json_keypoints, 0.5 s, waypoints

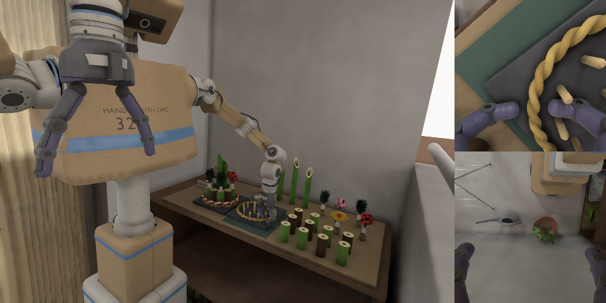R 324 -249 467, 0 0 -100, 0 100 0, 126, tips 0 -74 146, 0 74 147. L 242 475 24, -1 -1 -100, -84 54 0, 29, tips 0 27 129, 0 -19 128. Base. Camera 656 -423 560, -56 79 -23, 81 59 5
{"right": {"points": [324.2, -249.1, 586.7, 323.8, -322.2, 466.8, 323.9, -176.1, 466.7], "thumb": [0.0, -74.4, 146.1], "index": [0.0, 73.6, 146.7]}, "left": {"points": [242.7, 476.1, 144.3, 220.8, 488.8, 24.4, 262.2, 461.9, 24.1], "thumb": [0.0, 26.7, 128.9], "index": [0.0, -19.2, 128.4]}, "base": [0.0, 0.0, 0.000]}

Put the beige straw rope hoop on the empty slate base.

{"left": {"points": [242.6, 476.0, 147.2, 219.6, 489.4, 27.3, 263.5, 461.0, 27.1], "thumb": [0.0, 25.0, 130.7], "index": [0.0, -23.9, 130.9]}, "base": [0.0, -0.2, 0.000]}
